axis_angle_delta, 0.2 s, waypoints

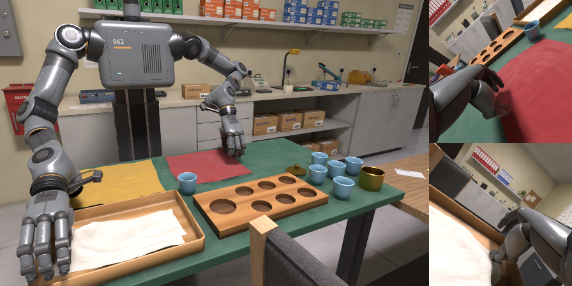R 750 -256 40, 54 0 -84, 84 0 54, 57, tips 17 11 123, 27 84 124, 6 85 124, -16 85 121. L 406 248 39, 2 -4 -100, -100 6 -2, 42, tips 17 -18 123, 26 -76 124, 6 -76 124, -15 -77 121. Base. Camera 1167 -159 381, -86 39 -34, 42 91 1

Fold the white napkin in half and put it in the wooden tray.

right position: -0.5 0.1 -0.2; rotation: 0.15 0.88 -0.45 0.1; gripper: 6.3; thumb: -0.1 -0.6 0.0; index: 0.0 0.0 0.0; middle: 0.0 0.0 0.0; ring: 0.0 0.0 0.0
left position: 0.0 0.0 0.0; thumb: 0.0 0.0 0.0; index: 0.1 0.0 0.0; middle: 0.0 0.0 0.0; ring: 0.0 0.0 0.0
base: 0.0 0.0 0.0
